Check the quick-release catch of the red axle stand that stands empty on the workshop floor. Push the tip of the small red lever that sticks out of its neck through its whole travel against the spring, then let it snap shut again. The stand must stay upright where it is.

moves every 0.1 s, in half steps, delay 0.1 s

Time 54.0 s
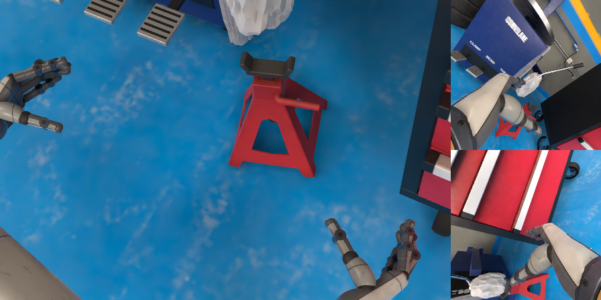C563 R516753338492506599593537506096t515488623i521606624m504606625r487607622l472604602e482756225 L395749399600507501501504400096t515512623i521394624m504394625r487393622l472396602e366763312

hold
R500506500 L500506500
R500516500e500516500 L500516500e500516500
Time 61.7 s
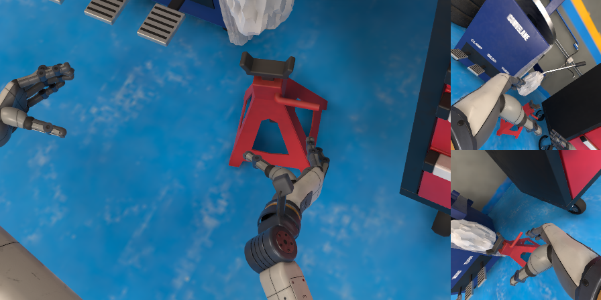C563 R484780382460534585589534529096t515488623i521602626m504606625r487607622l472604602e499763269 L394754399600507501501504400096t515512623i521394624m504394625r487393622l472396602e366767312

R500502498
hold
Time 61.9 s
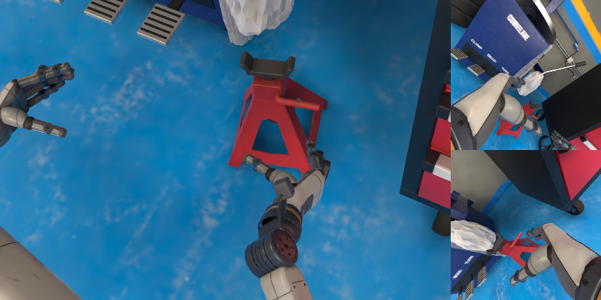C563 R484779382459534585589534529096t515488623i521602626m504606625r487607622l472604602e499764269 L394754399600507501501504400096t515512623i521394624m504394625r487393622l472396602e366767312

hold
hold
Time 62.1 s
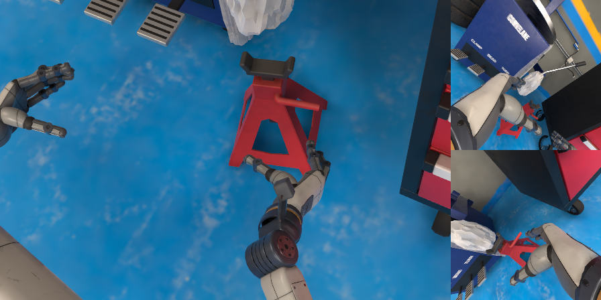C563 R484780382459534585589534529096t515488623i521602626m504606625r487607622l472604602e499764269 L394754399600507501501504400096t515512623i521394624m504394625r487393622l472396602e366767312

hold
hold
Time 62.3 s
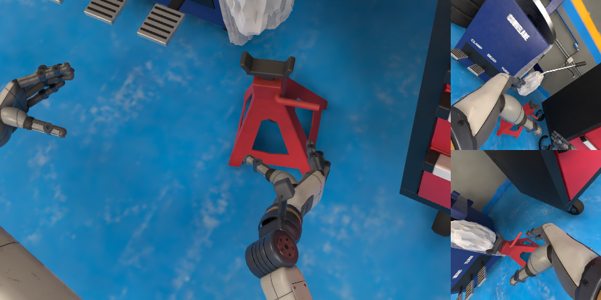C563 R484780382459534585589534529096t515488623i521602626m504606625r487607622l472604602e499764269 L394754399600507501501504400096t515512623i521394624m504394625r487393622l472396602e366767312

hold
hold
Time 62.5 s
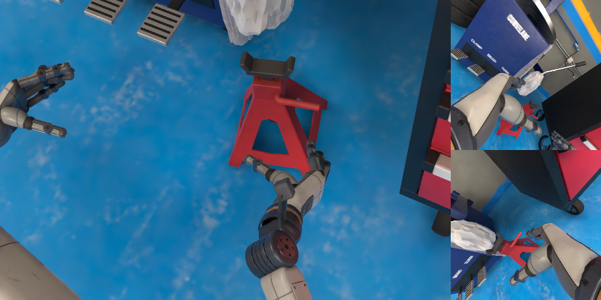C563 R484780382459534585589534529096t515488623i521602626m504606625r487607622l472604602e499764269 L394754399600507501501504400096t515512623i521394624m504394625r487393622l472396602e366767312

hold
hold
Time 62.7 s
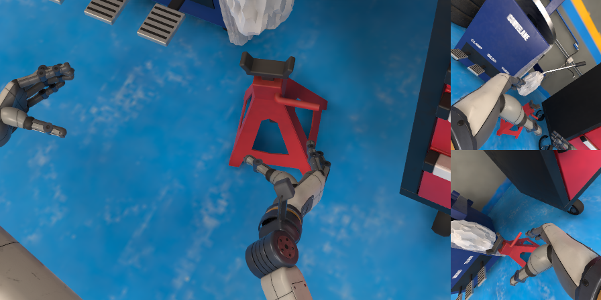C563 R484780382459534585589534529096t515488623i521602626m504606625r487607622l472604602e499764269 L394754399600507501501504400096t515512623i521394624m504394625r487393622l472396602e366767312

hold
hold
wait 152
done
